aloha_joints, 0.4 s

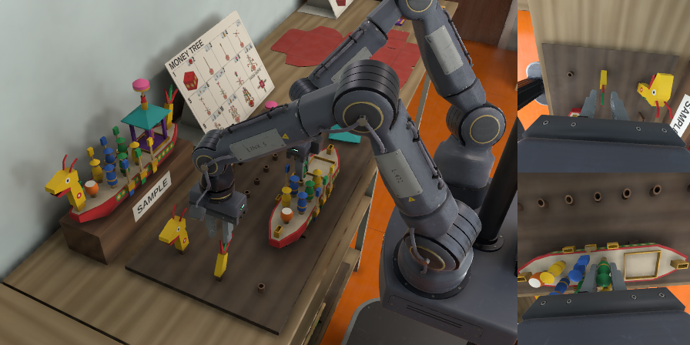R joints -24 42 6 101 -28 51 50, 426 -16 889, 0 0 -100, -1 -100 0, 22. L joints -12 30 -27 92 -8 56 82, 487 302 929, 1 0 -100, 100 0 1, 25. Torso joints 487. Base. Camera 81 943 1746, 33 -68 -65, -90 -44 0
[-0.206, 0.524, -0.467, 1.613, -0.136, 0.980, 1.439, 0.23, -0.424, 0.726, 0.104, 1.758, -0.485, 0.897, 0.865, 0.20, 0.487, 0.000, 0.000, 0.000]

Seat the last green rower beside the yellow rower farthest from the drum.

[-0.206, 0.524, -0.467, 1.613, -0.136, 0.980, 1.439, 0.23, -0.422, 0.738, 0.098, 1.765, -0.491, 0.878, 0.868, 0.18, 0.487, 0.000, 0.000, 0.000]
